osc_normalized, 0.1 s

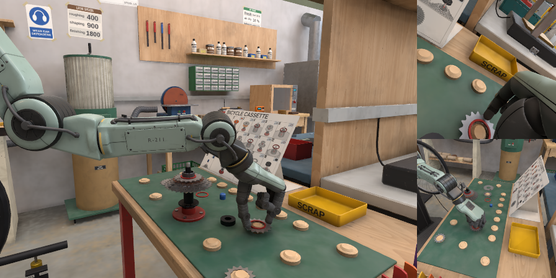R 745 -70 30, 0 1 -100, 100 10 0, 27, tips 19 25 149, 20 87 150, 8 54 75, -13 52 67. Base. Camera 456 -625 340, 27 95 -18, 96 -28 0

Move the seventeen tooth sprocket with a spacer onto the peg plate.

[0.000, 0.001, -0.003, 0.000, 0.000, 0.000, 0.80, 0.000, 0.000, 0.000, 0.000, 0.000, 0.000, 0.000, 0.000, 0.000, 0.000, 0.000, 0.000, 0.000, 0.000, 0.000]
